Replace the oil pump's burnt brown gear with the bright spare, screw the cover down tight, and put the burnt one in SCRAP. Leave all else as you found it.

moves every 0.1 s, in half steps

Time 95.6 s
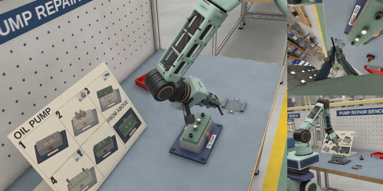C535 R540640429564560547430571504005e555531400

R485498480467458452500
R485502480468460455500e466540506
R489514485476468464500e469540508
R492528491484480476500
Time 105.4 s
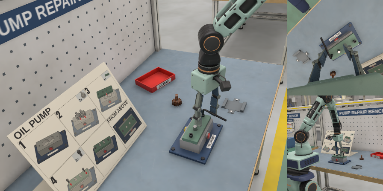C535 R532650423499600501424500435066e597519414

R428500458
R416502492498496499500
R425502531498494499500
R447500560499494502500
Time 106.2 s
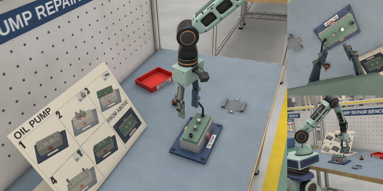C535 R523650439500600500429500429065e591529424

R586498494500494500500
R575498461
R549500439500496500500
R523500433500496500500
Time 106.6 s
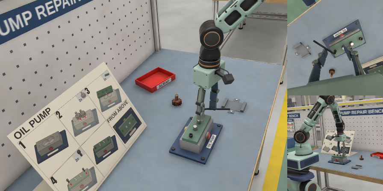C535 R536650430499600500432500427066e600522418

R504502446
R494500461498498499474
R503500481495498493500
R518502497491498489460
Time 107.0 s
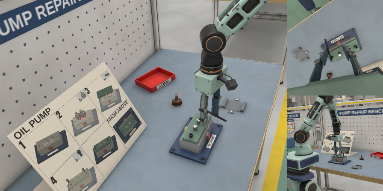C535 R537650423502600499433501426051e599519415

R531502503486500486460
R541502504483500480469
R537502502484500481500
R527502502488500487500
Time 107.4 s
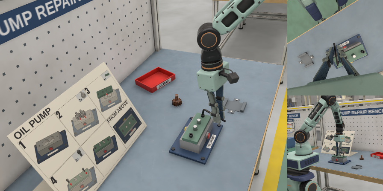C535 R545650424514598487433500426013e600524421

R514502502
hold
R501500498
R500500500500500500486
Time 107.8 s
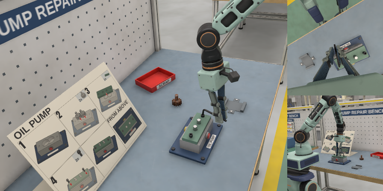C535 R546650424516598486433500426013e600525422

hold
R500500500
hold
hold
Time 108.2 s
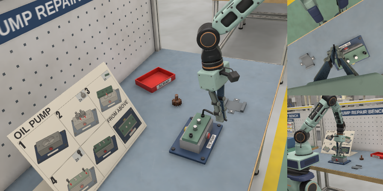C535 R546650424516598486433500426004e600525422

hold
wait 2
R494496498495508496500
R490494494494518492500
R483496489492532494500
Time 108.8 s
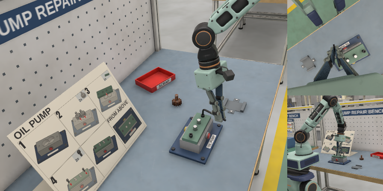C535 R544649423518597481426501433004e599526423

R476496485494546498500
R472498484497552500500
R469500484500556500500
R466500487500558500500
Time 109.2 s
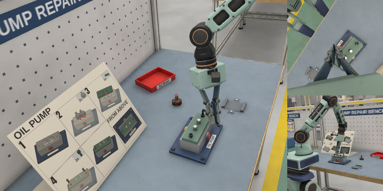C535 R539649420512596474408501462004e597526423

R467500490499558502500
R464500493500558503500
R463500498500558503500
R462500502502558501500
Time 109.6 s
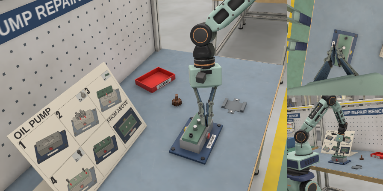C535 R532649419499596471400501508004e596525421

R462500505502560501500
R461500509500560503500
R461500512502560504500
R463500516503562503500
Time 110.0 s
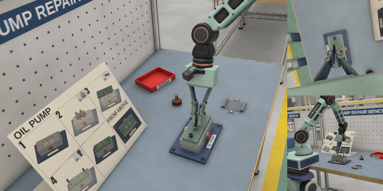C535 R525649421487596474412501548005e594523418

R462500520503562503500
R464500524503562503500
R466500529503562503500
R469500531503562503500
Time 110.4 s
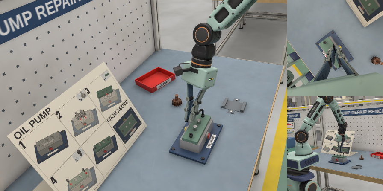C535 R520649424479596480436502577005e592520414

R470500535503564503500
R474500541503564503500
R475500545503564503500
R480500549506566502500
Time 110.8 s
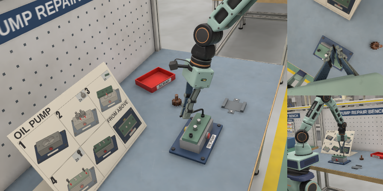C535 R517649430474596491479503598007e588518409

R485500552506566502500
R489500556506564502500
R495500559506566502500
R501500561507566501500
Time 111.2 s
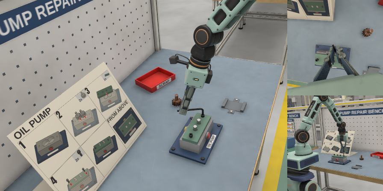C535 R516649436473596503521503598008e584516404

R507500560507566501500
R513500563507568501500
R520500564507568501500
R527500562507566501500
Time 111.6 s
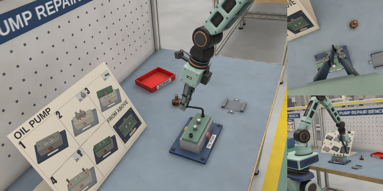C535 R518649442477596513560503580010e578515397

R532500558507566498500
R539500556507564498500
R541500553507562498500
R543502549505552497500
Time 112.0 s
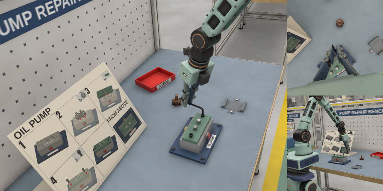C535 R520649446482596521583503555011e572515390

R541502542505540497500
R539502538507526495500
hold
R533502533504512495500
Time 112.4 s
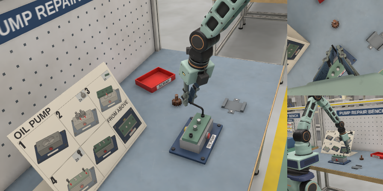C535 R522649448485596524590503544012e570516388

hold
hold
R528502532505502494500
R521502528505490494500
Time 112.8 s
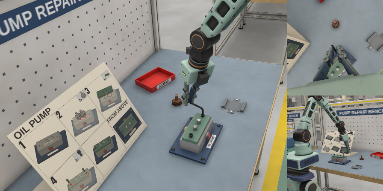C535 R522649448485596523588503547011e570516388

R513502522505478494500
R504504517504470495500
R498502509504466495500
R490502502503464497500
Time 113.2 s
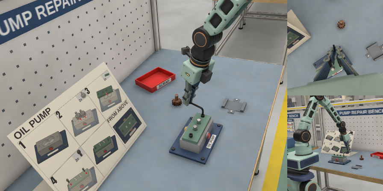C535 R521649448482596520576501565005e574515393

R487502497503470497500
R487502497503478500500
R490500499503486500500
hold
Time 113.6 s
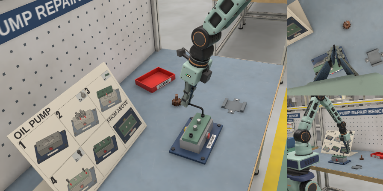C535 R520650446480597516563500578004e575516395

hold
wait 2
R495496503
R495492503
R495486503
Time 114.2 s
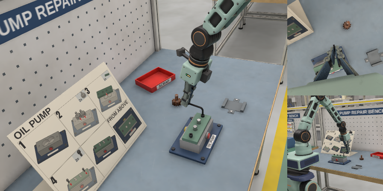C535 R519649446480597517563500578004e575515395

R494480500502496501500
R500474487502474494500
R509472471503448487500
R509482461503434481500
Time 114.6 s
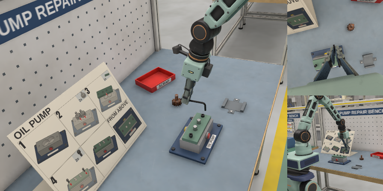C535 R520643443481597514541495591004e579513393

R509496458503430481500
R509502458501428480500
R510500457500428482500
R510498457499428483500
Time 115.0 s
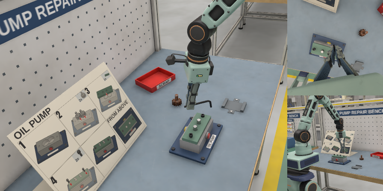C535 R522643433490599507487492599004e581512393

R510500457496428486500
R509500458495428488500
R509500458495428488500
R509498458493428489500
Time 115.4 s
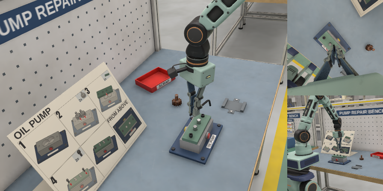C535 R524643424497600500437498578004e582512394

R510498457492428491500
R509500458489426491500
R508500457488426493500
R509500458487428494500
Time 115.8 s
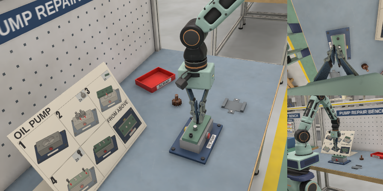C535 R526643415505600493406507532004e583513396

R510498457485428496500
R510498457484428497500
R510500457483428499500
R509500458482430500500
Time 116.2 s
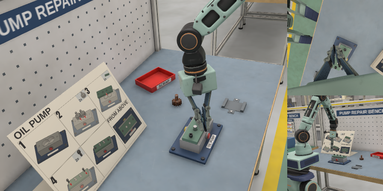C535 R528642405513598486403510478004e583515400

R509498458480430502500
R509500461480436502500
R507504467483446501500
R504512480489464501500
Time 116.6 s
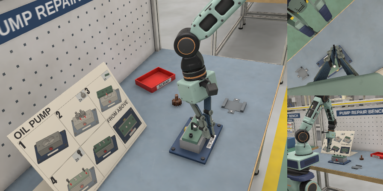C535 R530643398519596481420504440004e582517404

R502516491496484499500
R501512496
R500504500500500500500
hold
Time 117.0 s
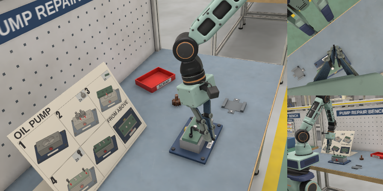C535 R530645397521596480424503434004e581519406

hold
hold
R499502502499500502500
R498504506497500503500
R498506506497500503500
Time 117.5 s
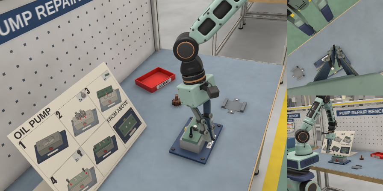C535 R530645397520596479425501434004e581519407

R499506502
R500504500
R500504500
R500504500
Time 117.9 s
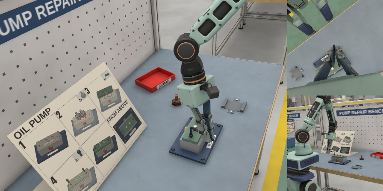C535 R530646398519596479424500434004e581520408

R500506500
hold
hold
hold
R500502500
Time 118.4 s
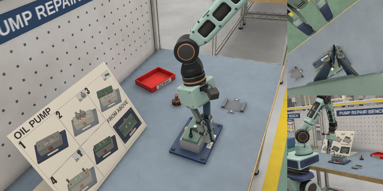C535 R530647398519596478424500434004e581520408

R498504499502504501500
R492502494500516500500
R486500491500528500500
R481500489500536500500
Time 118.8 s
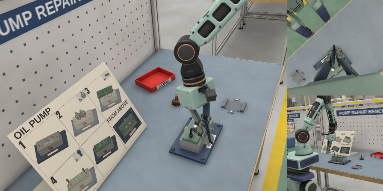C535 R528648397516596477418500443004e580520408

R481500489500538500500
R482500490499534502500
R485500493499526502524
R491500495500516500500
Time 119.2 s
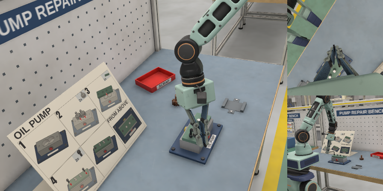C535 R525648394510596473406500465007e580519407

R496500499
hold
hold
hold
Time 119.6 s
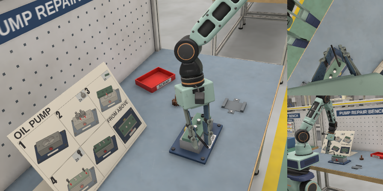C535 R524648394510596473405500468030e580519406

hold
hold
R492502504507500504536
R484506510518500507500
R477508515526500509500
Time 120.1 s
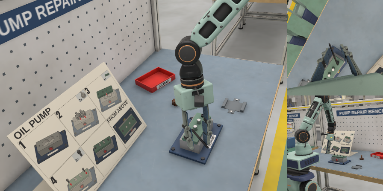C535 R523648395507598479405500468041e579518404

R473508517529500509500
R473506517526500509500
R475504511522500508500
R468502494513498506500
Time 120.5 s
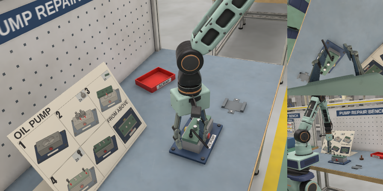C535 R516650399500600499405500468066e576516396

R453500484
R433500496500496500500
R423500517500494500500
R436500548500494500500
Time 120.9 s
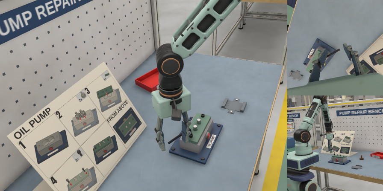C535 R502650399500600500407500464066e568520397

R461500572500494500500
R500500584500494503500
R538500576500494503500
R568498547502494501500
